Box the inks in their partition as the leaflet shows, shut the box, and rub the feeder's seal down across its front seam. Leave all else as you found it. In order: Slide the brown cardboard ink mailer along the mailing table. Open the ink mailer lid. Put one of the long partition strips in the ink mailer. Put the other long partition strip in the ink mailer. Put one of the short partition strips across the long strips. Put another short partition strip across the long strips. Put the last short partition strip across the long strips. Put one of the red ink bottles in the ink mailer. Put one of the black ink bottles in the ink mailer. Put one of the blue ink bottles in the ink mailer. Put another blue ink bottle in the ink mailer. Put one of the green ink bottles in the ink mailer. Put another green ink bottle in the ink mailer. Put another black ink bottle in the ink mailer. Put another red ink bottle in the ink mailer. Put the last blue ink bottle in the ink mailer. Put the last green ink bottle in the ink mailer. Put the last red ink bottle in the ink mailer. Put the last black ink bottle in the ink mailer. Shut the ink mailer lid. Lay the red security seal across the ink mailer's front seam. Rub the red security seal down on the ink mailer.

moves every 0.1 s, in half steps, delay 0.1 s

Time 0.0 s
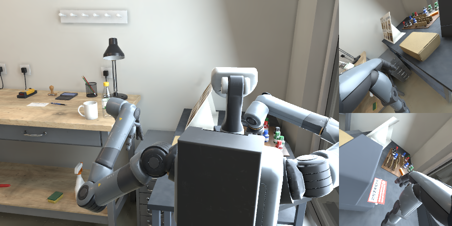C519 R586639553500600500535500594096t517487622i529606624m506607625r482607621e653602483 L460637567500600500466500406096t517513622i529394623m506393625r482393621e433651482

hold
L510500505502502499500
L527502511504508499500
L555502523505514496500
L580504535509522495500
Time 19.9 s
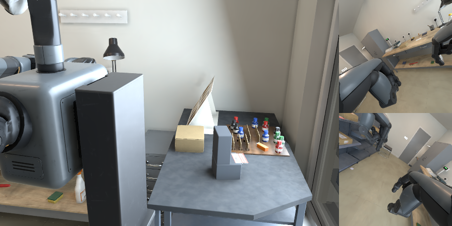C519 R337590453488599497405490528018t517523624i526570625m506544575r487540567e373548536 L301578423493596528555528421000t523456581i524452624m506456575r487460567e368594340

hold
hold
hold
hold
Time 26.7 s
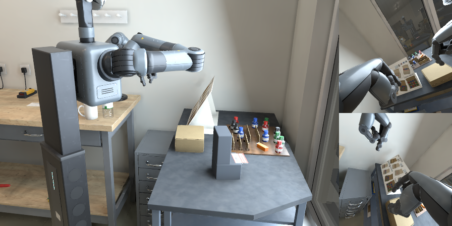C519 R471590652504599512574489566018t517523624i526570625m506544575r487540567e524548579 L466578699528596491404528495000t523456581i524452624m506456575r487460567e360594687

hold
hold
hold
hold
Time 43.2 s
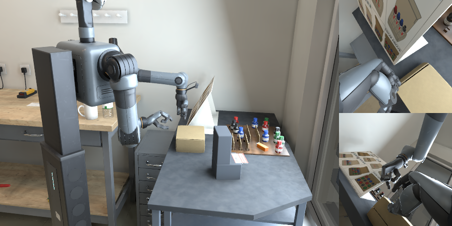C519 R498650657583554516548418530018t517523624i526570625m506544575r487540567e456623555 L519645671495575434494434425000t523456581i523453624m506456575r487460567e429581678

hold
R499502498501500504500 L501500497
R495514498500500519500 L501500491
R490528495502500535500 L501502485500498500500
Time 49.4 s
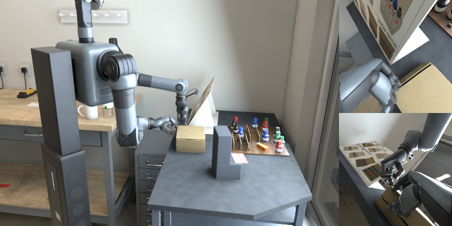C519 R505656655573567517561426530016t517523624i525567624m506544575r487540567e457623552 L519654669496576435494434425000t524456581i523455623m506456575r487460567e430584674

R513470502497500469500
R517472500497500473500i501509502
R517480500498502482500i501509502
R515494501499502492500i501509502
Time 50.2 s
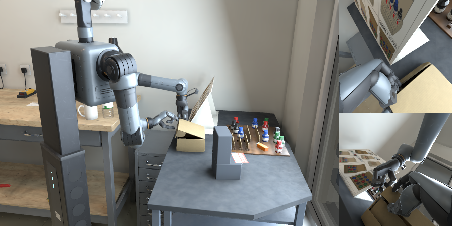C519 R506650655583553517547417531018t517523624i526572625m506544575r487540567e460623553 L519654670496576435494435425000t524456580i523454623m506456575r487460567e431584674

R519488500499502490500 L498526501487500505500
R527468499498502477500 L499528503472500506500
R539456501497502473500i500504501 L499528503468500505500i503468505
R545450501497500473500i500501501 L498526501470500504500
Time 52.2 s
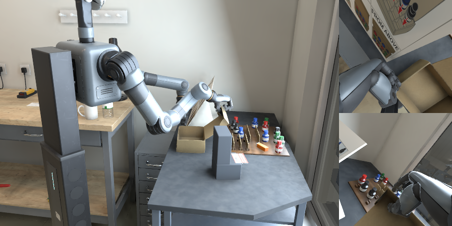C519 R578632650528594520590468528018t517523624i526570625m506544575r487540567e490612563 L520654670495557418495418443000t524456580i523455623m506456575r487460567e437580668

R528540501500500523500
R523534500500500519500
R515522499500500511500 Li503471505
hold
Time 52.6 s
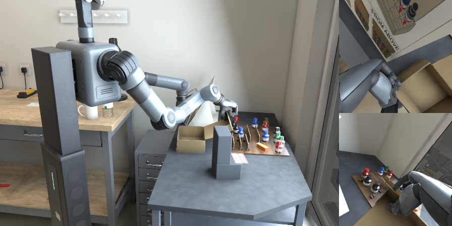C519 R582639650515597520594480528018t517523624i526570625m506544575r487540567e493610566 L520654670495557418495418443000t524456580i523455623m506456575r487460567e437580668

Li503472505
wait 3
R504506501
hold
hold
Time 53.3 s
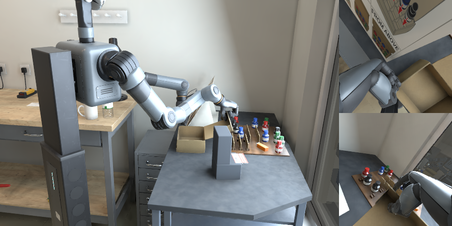C519 R582639650515597520594480528018t517523624i526570625m506544575r487540567e493610566 L520654670495557418495418443000t524456580i523455623m506456575r487460567e437580668

R503504503
Li502473505
hold
R496492501499500492500
R484474502498500477500
R465460504498502458500
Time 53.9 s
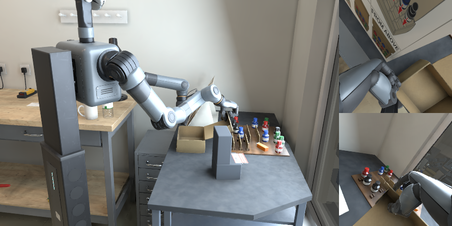C519 R581637650519596519593476528018t517523624i526570625m506544575r487540567e491611565 L520654670495557418495418443000t524456580i523455623m506456575r487460567e437580668

R449448505497502444500
R434446506496500436500 L497508497
R426452507495500432500e462522454 L497496499
R420464507495500432500e475514454 L497480499i502473505
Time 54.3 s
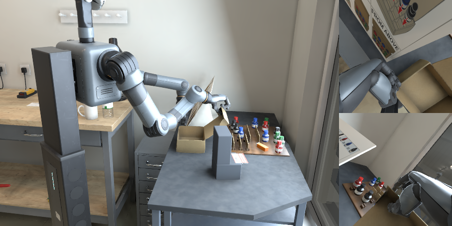C519 R570625650557580517575440528018t517523624i526570625m506544575r487540567e482617556 L519654670495557418495418443000t524456580i523453624m506456575r487460567e436581669

R414474509496500434500e488506460 L499464503
R420482509496498440500e499500468 L499458503i502482502
R435492508497498450500 L501460502i500497500e485488524
R457498505499498466500 L500472500i499515497
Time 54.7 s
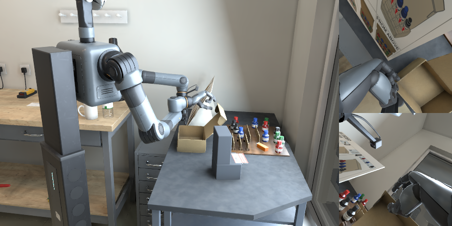C519 R554619652587547515541414531018t517523624i526570625m506544575r487540567e481618550 L519646669494557418496418443000t524456580i525433628m506456575r487460567e432580675

R481500500 L500486500i498518496
Li499513497
hold
hold
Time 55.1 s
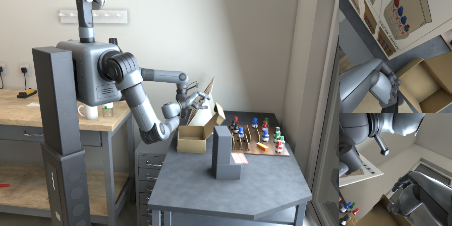C519 R550618652591538516531410532018t517523624i526570625m506544575r487540567e481618549 L519644670494557418496418443000t524456580i524452624m506456575r487460567e432579675

hold
hold
R497496499
hold
hold
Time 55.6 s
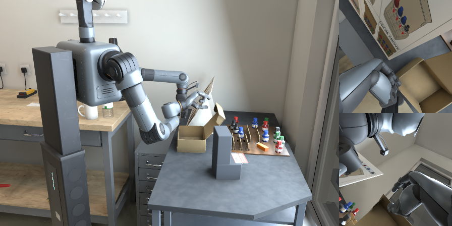C519 R550618652591538516531411532018t517523624i526570625m506544575r487540567e481618549 L519644670494557418496418443000t524456580i523453624m506456575r487460567e432579675

hold
Rt500498501i500503501m500500502
R499500498t499489501i501513502m500502515
Rt500477501i502522502m500516536
Rt500471499i503529498m500547545
Rt500475497m500558532
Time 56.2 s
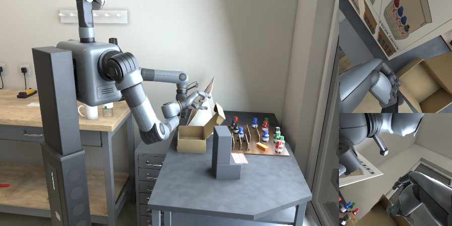C519 R550618652591538516532411532047t517506625i527589628m506551603r487540567e481618549 L519644670494557418496418443000t524456580i523453624m506456575r487460567e432579675

Ri501512497m500541512
Rm500522500
Ri500503499
hold
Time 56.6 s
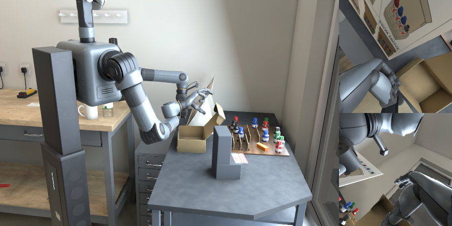C519 R550618652591538516532411532096t516487622i529604624m506604625r487540567e481618549 L519644670494557418496418443000t524456580i523453624m506456575r487460567e432579675

hold
hold
hold
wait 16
R488498485499492504500 L501478497500506494500
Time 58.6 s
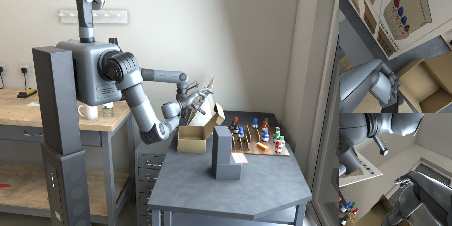C519 R550618652591538516532411532096t516487622i529606623m506607624r487540567e481618549 L519643670494557418496418444000t524456580i523453624m506456575r487460567e432579675

R475498466500482511500 L500452494500512487500
R457496443498470518500 L499418490502518480500
R442492425496458525500 L497392486501526474500
R436490416497452529500 L496376482502532470500
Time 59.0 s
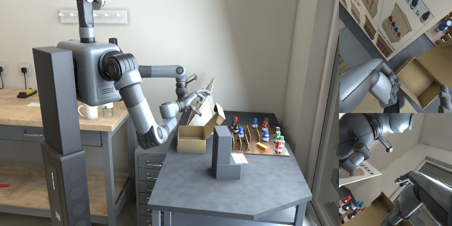C519 R539617639577552537536417543096t516487622i529606623m506607624r487540567e478615527 L519625667490559420473421445000t524456580i523453624m506456575r487460567e426578682

R438492422497454529500 L491370480505536466500e470474540
R452496443497466522500 L483370481508538463500e464472542
R471498466498478513500 L472374480509542461500
R486498486500490506500 L456378477512544457500
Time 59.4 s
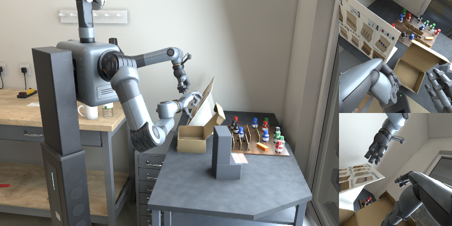C519 R530617629558563551537423552096t516487622i529606623m506607624r487540567e477603505 L515597662485568428438437453000t524456580i523453624m506456575r487460567e419573691

L441386472519546457500
R500500500500500500500 L425400463525548457500
L412418455530550458500
L403448449533550461500
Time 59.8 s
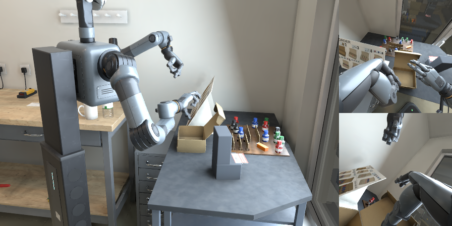C519 R529617629558563552537423552096t516487622i529606623m506607624r487540567e477602503 L498578654487586450409470472000t524456580i523453624m506456575r487460567e407571698

L404474451532546465500
L423490462527536474500
L448498474517524483500
L476502485508512493500
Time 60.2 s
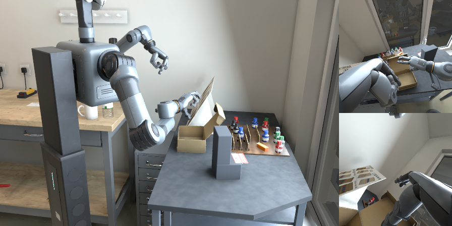C519 R529617629558563552537423552096t516487622i529606623m506607624r487540567e477602503 L484575647494595468401490490000t524456580i523453624m506456575r487460567e395572701

hold
hold
hold
hold
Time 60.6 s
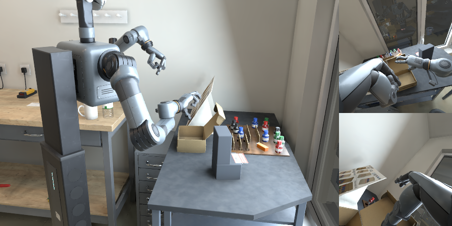C519 R530617629558563552537423552096t516487622i529606623m506607624r487540567e477602504 L484576646493595469401490492000t524456580i523453624m506456575r487460567e394572701

hold
hold
B500500501
B500500506
B501500515
